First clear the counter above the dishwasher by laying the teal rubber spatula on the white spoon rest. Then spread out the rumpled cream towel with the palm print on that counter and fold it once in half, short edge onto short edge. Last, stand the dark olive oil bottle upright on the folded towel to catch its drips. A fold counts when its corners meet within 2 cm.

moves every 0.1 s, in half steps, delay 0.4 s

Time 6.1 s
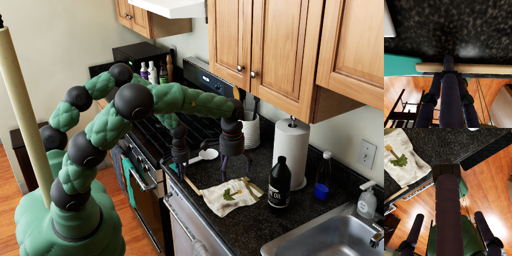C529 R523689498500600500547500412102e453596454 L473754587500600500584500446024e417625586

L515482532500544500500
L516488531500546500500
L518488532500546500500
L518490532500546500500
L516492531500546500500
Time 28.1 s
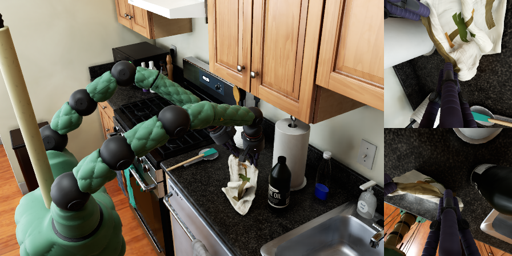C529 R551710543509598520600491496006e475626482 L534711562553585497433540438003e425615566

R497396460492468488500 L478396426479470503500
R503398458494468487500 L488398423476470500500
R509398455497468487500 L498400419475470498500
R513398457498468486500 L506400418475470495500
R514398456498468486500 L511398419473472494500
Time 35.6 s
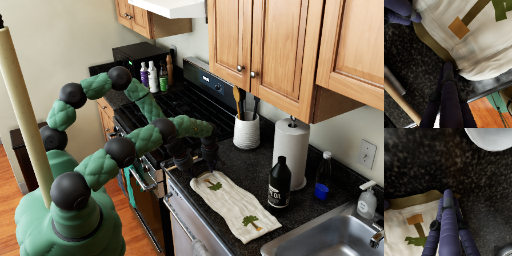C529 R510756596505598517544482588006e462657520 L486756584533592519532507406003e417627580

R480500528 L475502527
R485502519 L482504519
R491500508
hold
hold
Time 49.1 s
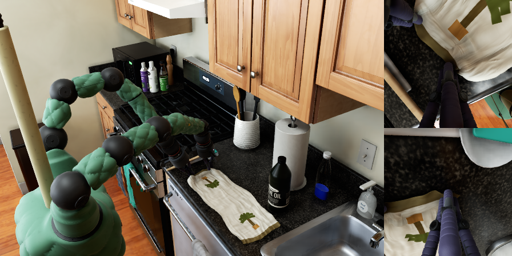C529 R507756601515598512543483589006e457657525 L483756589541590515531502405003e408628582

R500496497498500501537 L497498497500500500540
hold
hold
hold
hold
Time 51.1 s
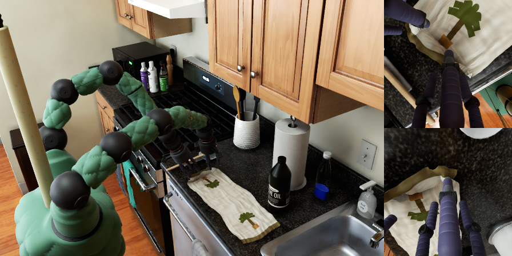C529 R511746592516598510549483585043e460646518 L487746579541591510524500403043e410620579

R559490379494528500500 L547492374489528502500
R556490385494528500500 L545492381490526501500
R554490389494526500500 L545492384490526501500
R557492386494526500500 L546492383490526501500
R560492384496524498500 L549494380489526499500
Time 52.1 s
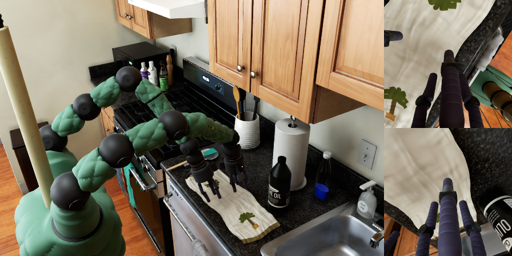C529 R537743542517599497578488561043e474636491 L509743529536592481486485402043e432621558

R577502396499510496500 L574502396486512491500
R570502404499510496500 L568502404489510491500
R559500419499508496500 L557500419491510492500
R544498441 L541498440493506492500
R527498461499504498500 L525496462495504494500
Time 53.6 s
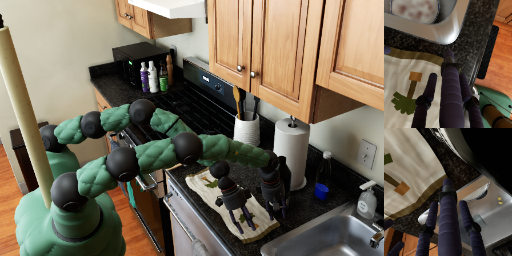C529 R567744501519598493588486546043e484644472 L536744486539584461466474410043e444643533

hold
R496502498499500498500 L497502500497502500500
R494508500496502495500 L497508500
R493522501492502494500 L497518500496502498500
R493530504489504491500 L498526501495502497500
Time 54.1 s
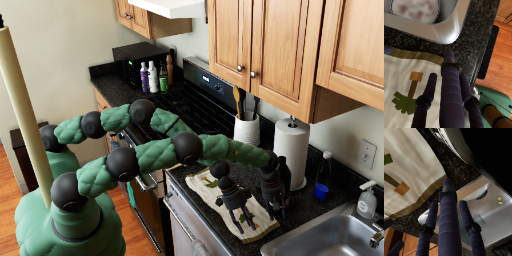C529 R567744501519598493588486546043e484644472 L537744487539584461466474410043e444643533

R493540504486504491500 L497536500493504495500
R493544504486504491500 L497540500
R494540502489502491500 L497536500495504497500
R494532502 L497530500
R496518501 L496520501
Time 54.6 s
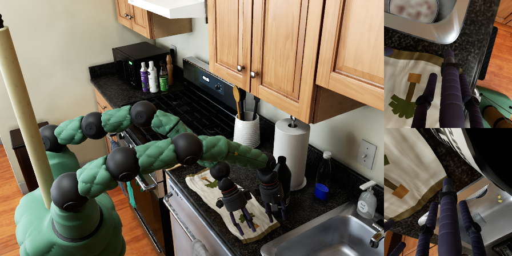C529 R567748501522597489588485546043e484646473 L537747487539583459465472411043e445646534

R497510500499502498500 L496510501
L494508500
R496504501498500501490 L494508500500500500490
R496506501500500500490 L494510500500500500490
R496506501500500500490 L494512500501500502490
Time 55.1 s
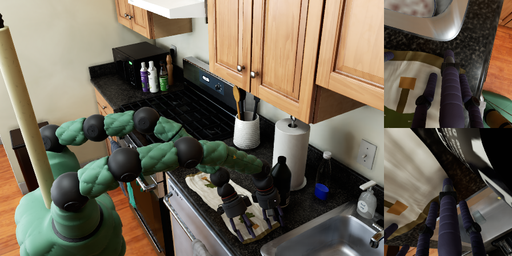C529 R566756502527595483588484545043e484651476 L537755487539580455462470412043e446652535

R496508501 L494512500501500502490
R497508500500500500490 L493512498501500502490
R497508500500500500490 L493514498500500500490
R497508500500500500490 L493514498498500501490
R497506500500500500490 L493512498500500503490
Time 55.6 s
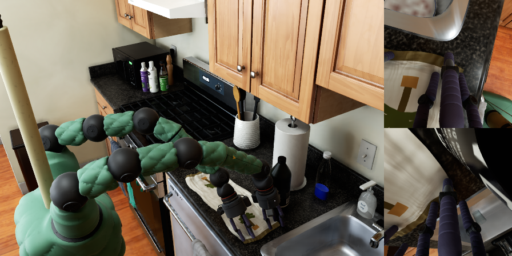C529 R566756502527595482588484545040e484652477 L537755487540580455462470412033e446653535

R497506500500498500490 L492510497500502503490
R497504500500498500493 L492510497501502502490
R497502500500500500495 L490510498501502502490
hold
L490508495500500503493
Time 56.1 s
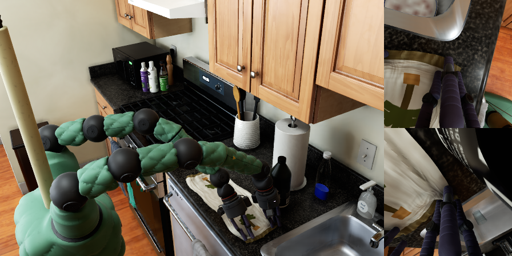C529 R566757502527595482588484544014e484653477 L538756487540580455462470412023e446654535

L490506495498500501494
R496500501500498500490 L490506495498500501494
L490506498500500503494
L493504498
hold
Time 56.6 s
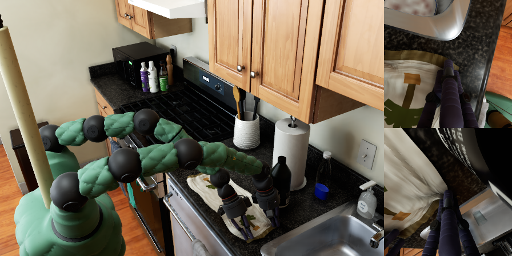C529 R566757502526595482588484545005e484653477 L538756487540580456462471412013e446654535

hold
R498500501
hold
hold
hold
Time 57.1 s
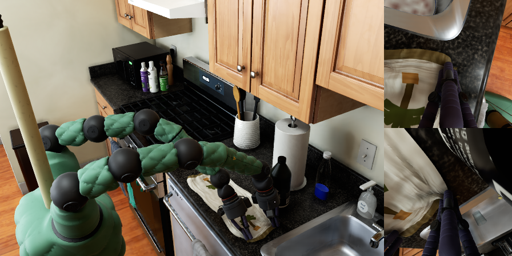C529 R566757502526595482588484545004e484653476 L538756487540580456462470412005e446654534

hold
hold
hold
hold
hold
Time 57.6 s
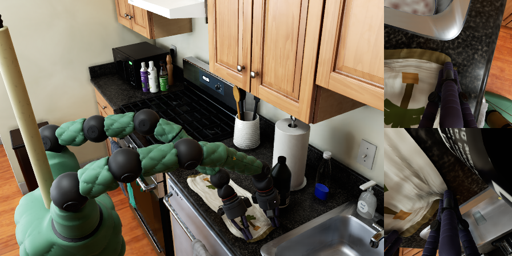C529 R566757502526595482588484545004e484653477 L538756487540580456462470412005e446654534

hold
hold
hold
hold
hold
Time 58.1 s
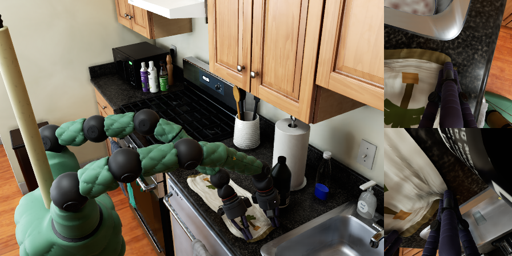C529 R566757502526595482588484545004e484653477 L538756487540580456462470412005e446654534

hold
hold
hold
hold
hold
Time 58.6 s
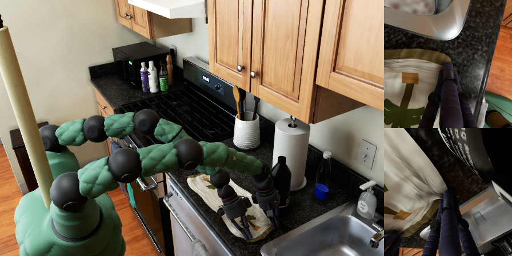C529 R566757502526595482588484545004e484653477 L538756487540580456462470412005e446654534

hold
hold
hold
hold
hold
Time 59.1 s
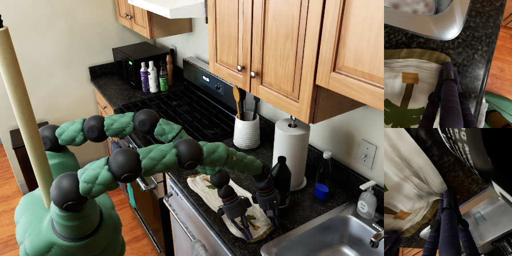C529 R566757502526595482588484545004e484653477 L538756487540580456462470412005e446654534

hold
hold
hold
hold
hold
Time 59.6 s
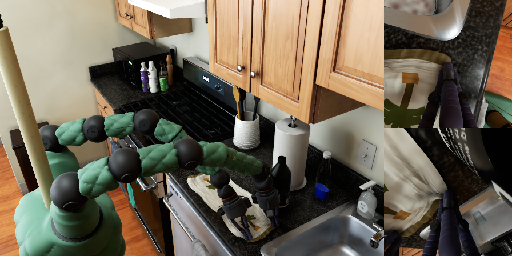C529 R566757502526595482588484545004e484653477 L538756487540580456462470412005e446654534

hold
hold
hold
hold
hold
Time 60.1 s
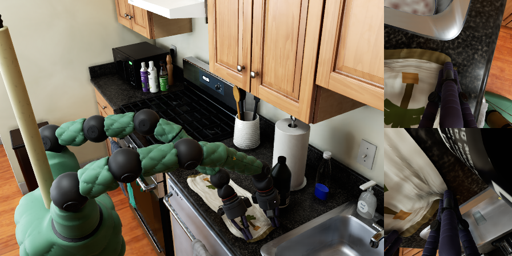C529 R566757502526595482588484545004e484653477 L538756487540580456462470412005e446654534

hold
hold
hold
hold
hold
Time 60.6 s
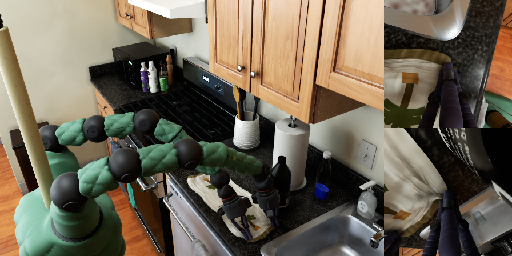C529 R566757502526595482588484545004e484653477 L538756487540580456462470412005e446654534

hold
R497490503502500499500 L492492499
R497476503506500500500 L490480501501502502500
R495450504510500502500 L491454502504502502500
R494420505514500504500 L491426505505502503500
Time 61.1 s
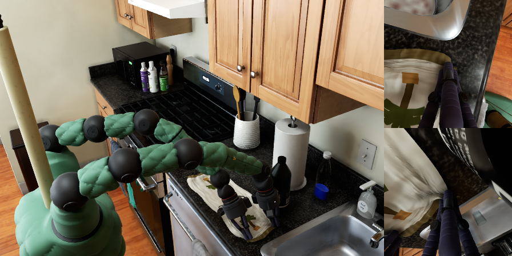C529 R566757502526595482588484545004e484653477 L538756487540580456462470412005e446654534

R491394505519498507500 L492398509507502505495
R490378506522498507500 L493382514510502505500
R488370511524498509500 L492374515511502506500
R486368515522498507500 L489372518510502505500
R486368517520498504500 L487370522508502503500
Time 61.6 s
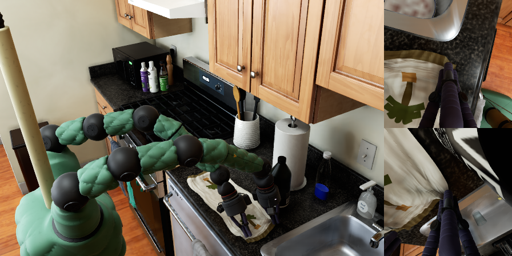C529 R566751502525596486588483545004e484647474 L537751487538582457462471412004e445649535

R483368520518500503500 L484370524508502501500
R482370521517500501500 L483368526508500501500
R481368524517500501500 L483370526508500501500
R481370524516498500500 L483370526508500501500
R481370524516498500500 L483372526508502501500
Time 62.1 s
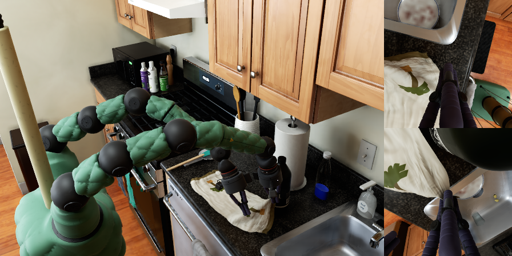C529 R564725504521598502588480543004e479629468 L535726490535585462462476411002e440631536

R481372524516498500500 L483372526508502501500
R481370524516500500500 L482370529507502499500
R483370523514500498500 L483370526507502499500
R483370523514500498500 L483370526507502499500
R484370522516500497500 L483370523507500496500
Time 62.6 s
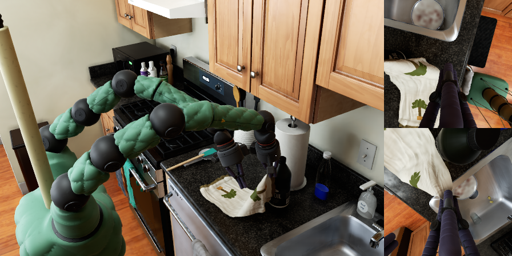C529 R561699509521597513588475541004e472615464 L533699495535588467461481410002e431615538

R483370520514502495500 L484370522509500495500
R483368520516502494500 L484370522508500493500
R483370520515502492500 L484370522508500493500
R483374523515502492500 L484372524508500493500
R480382528513502494500 L481382530509500495500
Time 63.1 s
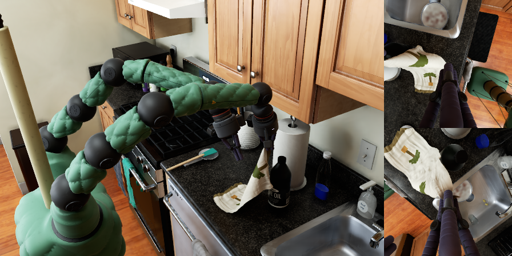C529 R558672514522595524588470538004e465606462 L530672501536589471460487409002e423605539

R475404541510502496500 L476404542509500498500
R468430555 L468432555507500499500
R460474572500502503500 L460474570507500505500
R455510582495502507500 L455512582507498508500
R452546587489502509500 L453548586506498510500
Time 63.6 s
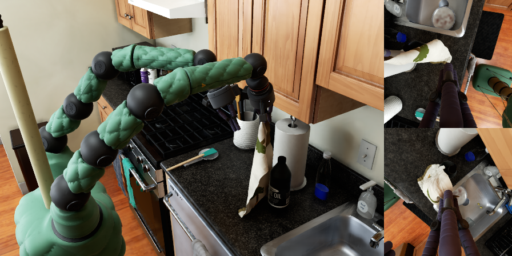C529 R555646518527590533587462533004e459599461 L527646505540589477460494409002e417599539

R455570585487502509500 L453570583505498512500
R455582582488502508500 L453582580504498510500
R455588582490500506500 L455586579502498509500
R453588580491500505500 L453588580501496507500
R455588582491500502500 L453588580
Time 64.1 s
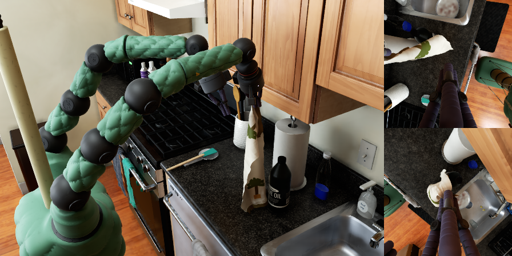C529 R548641533525591532588464532004e458599468 L520641520537591481460498408002e410594546

R453588583491500502500 L452588582501496504500
R453588583491500502500 L455588582500496503500
R453588583491500502500 L455588582500498506500
R455588579491500502500 L456586581498498504500
R455588579491502502500 L455588579500498506500
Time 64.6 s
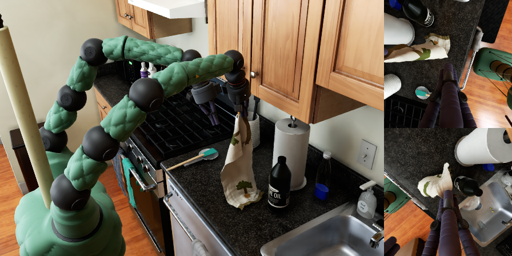C529 R539659550521595524590471534004e458603479 L511660537532593483462496407002e404591556

R455588579491502502500 L455586579500496503500
R453586580491500502500 L454588578501496504500
R455584579493500501500 L455586579501496504500
R460578572493500501500 L458578571
R466568561494500502500 L465568563500498503500
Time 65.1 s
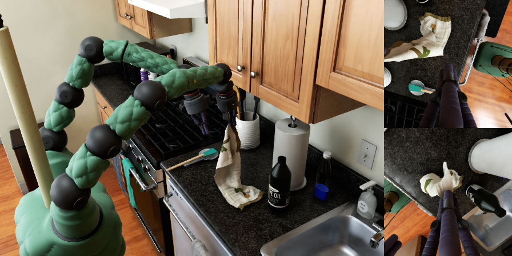C529 R530679568519597517590476535004e459610492 L502679554529594483464494407002e401592566

R473550545496500501500 L473550545
R481532530 L481534530501498502500
R488516513 L489516512
R494506502500500500500 L494504502
hold
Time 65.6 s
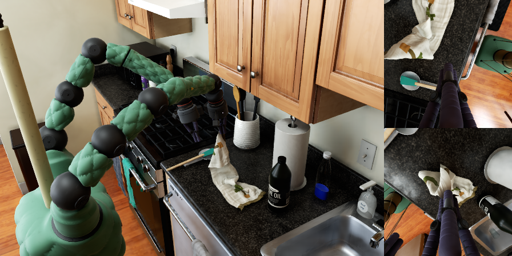C529 R522697584518598511591479536004e458623508 L493697570527595483466493406002e400596575

hold
hold
hold
hold
R499496493 L500498494
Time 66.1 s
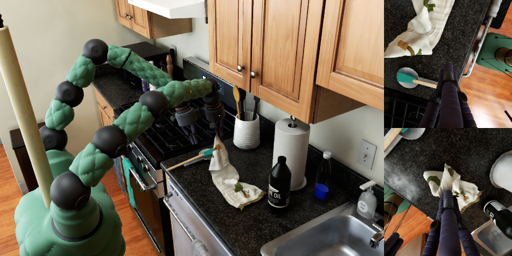C529 R519702588518598510591480537004e458627512 L491702574527595484467493406002e400598577

hold
R500498494 L500498494
hold
L499496496
R497496497
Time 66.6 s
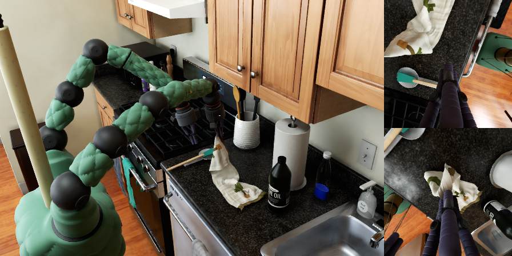C529 R519702588518598510591480537004e458627512 L491702574527595484467493406002e400598577

hold
hold
hold
R498506494498500501500 L499504496500500500510
R498520491500500503500 L498516494501500502508
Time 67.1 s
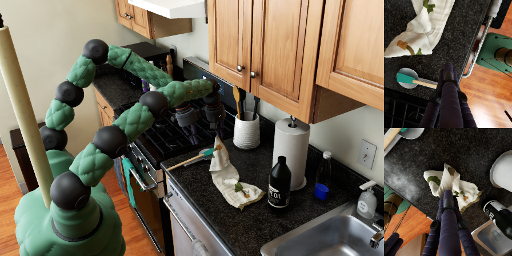C529 R520702588518598510591480537004e458627511 L491702574527595484467493406002e400598577

R498546486500500506500 L497536487
R499570480501500507500 L496552483503500503518
R499594474499500508500 L495572476503500503500
R499610472499500511500 L495584473504500505518
R498620470499500511500 L496592471504500505500
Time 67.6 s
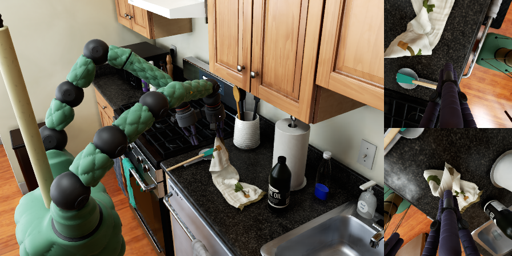C529 R520703588517598510591481537004e458627511 L491703574527595484467493406002e401598577

R498620470499500511500 L496594471504500505526
R498620470499498511500 L496590471504500505500
R498616470499498511500 L495584473502500506503
R499602474501500510500 L496572477
R500584479501500507500e520562501 L497558481503500503500
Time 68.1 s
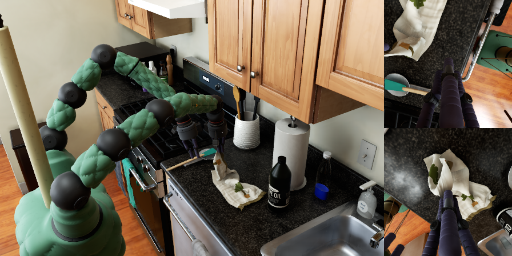C529 R520723583510599509592487537004e463635511 L491718569524596486467494406027e408604577

R501556486e517544504 L498538489
R499536490 L498520491
R499516493500500500500
L497500497
hold
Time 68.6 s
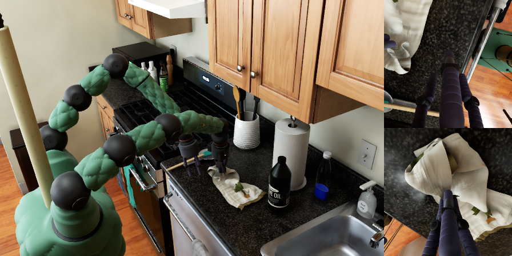C529 R520747578502600509593495537004e468649511 L490736565520597488467495406042e417613577

hold
hold
hold
L499496498
R497496500
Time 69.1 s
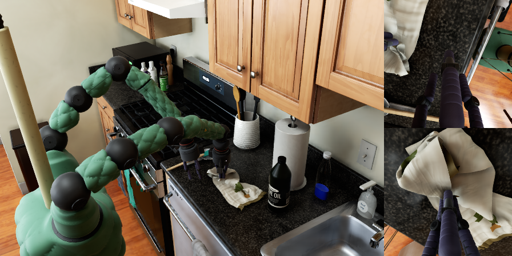C529 R520752577502600509593495537004e469651511 L490739564520597488467495406042e418615576

hold
hold
hold
R496496498500500500539
hold
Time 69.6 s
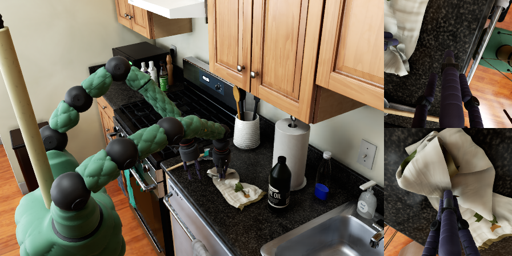C529 R520752577502600509593495537004e469651511 L490739564520597488468495406042e418615576

hold
hold
hold
hold
hold
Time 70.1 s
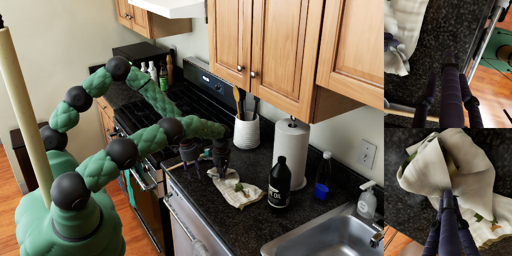C529 R520752577502600509593495537004e469651511 L490739564520597488468495406042e418615576

hold
R499496498
R500488497 L502496493499500498500
R502476496 L508496488498500494500
R508456491 L518496479494498490500
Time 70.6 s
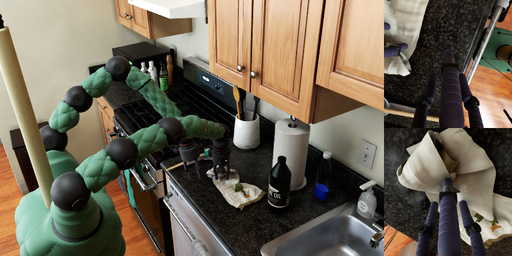C529 R520752577501600509593495537043e469651511 L490739564520597488468495406042e418615576

R515438487502500499500 L529496469491498484500
R527420476505498496500 L543496458487500482500
R536410466508498491500 L555498447486500483500
R550410454511496488500 L565500441482502489500
R558412444512496484500 L572500437482502495500
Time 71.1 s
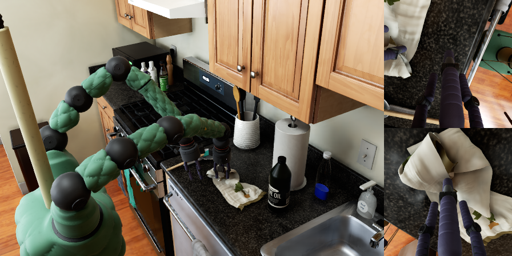C529 R521749577502600509593495537043e469650510 L492739562522597487468495406042e419615576

R567418439514494483500 L578502434480504499500
R568422438514494483500 L581504435482504500500
R569430440511494485500 L586508438484502500500
R569436442508496488500 L589510441489502499500
R570442444505498493500 L593514443
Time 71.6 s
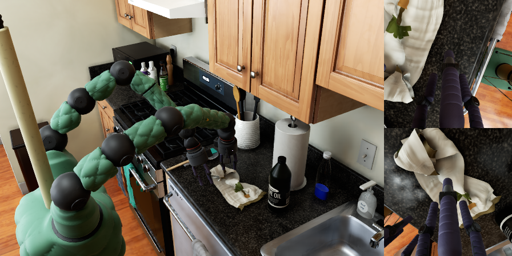C529 R529732570508599515591487539043e470636501 L504739552531592477467487407042e424620573

R570448447 L596516446496500498500
R564454452 L587516451
R554464461 L576514460
R537472473 L556508470
R522480483 L537504481
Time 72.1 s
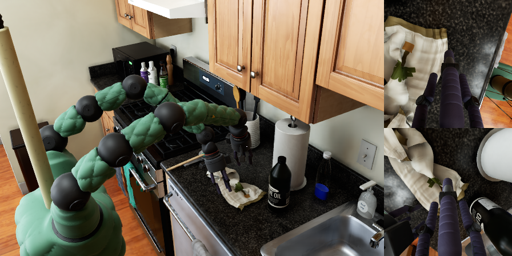C529 R545718557517596523588475540043e472627489 L523742539530589467465478409042e435633565

R511486491 L518500490
hold
L500496500500500500500
hold
hold
